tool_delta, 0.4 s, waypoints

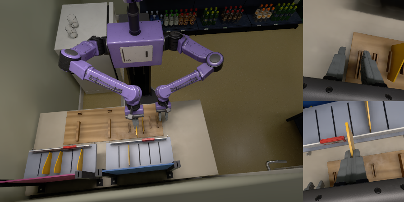R -75 907 278, 5 86 -51, -99 0 -10, 3. L 89 1068 377, 5 87 -50, -99 0 -10, 31. Base. Camera 1205, 1 90 43, 100 -1 0

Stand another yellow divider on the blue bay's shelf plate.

R601499562500501500497 L500500500 B500500500
